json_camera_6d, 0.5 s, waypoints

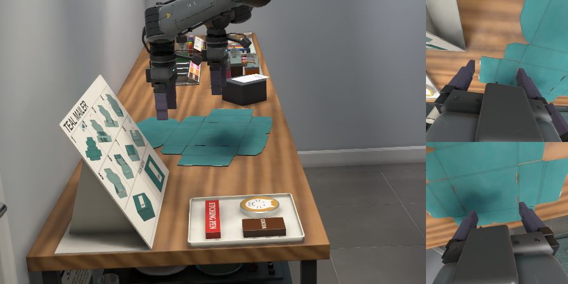R 19 -165 1967, 5 95 31, 16 -32 93, 94. L -122 -85 1755, 5 95 32, 16 -32 93, 94. Base. Camera 607, -5 -95 -32
{"right": {"position": [0.019, -0.165, 1.967], "rotation": [-0.986, -0.005, 0.166, 0.159, -0.317, 0.935], "gripper": 0.094}, "left": {"position": [-0.122, -0.085, 1.755], "rotation": [-0.986, -0.004, 0.164, 0.157, -0.319, 0.935], "gripper": 0.094}, "base": [0.000, 0.000, 0.000]}

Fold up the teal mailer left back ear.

{"right": {"position": [0.030, -0.072, 2.011], "rotation": [-0.983, -0.007, 0.184, 0.176, -0.321, 0.931], "gripper": 0.090}, "left": {"position": [-0.117, -0.002, 1.797], "rotation": [-0.983, -0.010, 0.185, 0.179, -0.321, 0.930], "gripper": 0.057}, "base": [0.000, 0.000, 0.000]}
